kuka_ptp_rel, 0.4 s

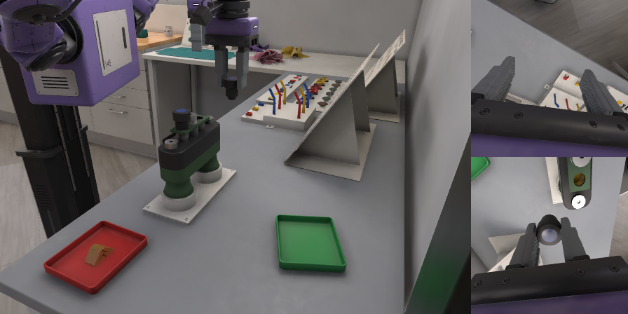R joints 127 53 68 106 -31 -112 15, 473 -223 1092, 1 0 -100, -95 32 -1, 33. L joints 142 40 68 123 100 99 -138, 345 99 1114, 0 0 -100, 0 100 0, 94. Torso joints 748. Base. Camera 546 -909 1269, -8 89 -46, 99 10 2

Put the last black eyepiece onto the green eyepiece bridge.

R: PTP_REL {A1 0.06, A2 8.72, A3 -1.07, A4 10.71, A5 -3.62, A6 0.47, A7 2.52}
R: GRIP(23.4)
L: PTP_REL {A1 -0.07, A2 0.08, A3 -0.12, A4 -0.01, A5 -0.08, A6 -0.06, A7 -0.09}
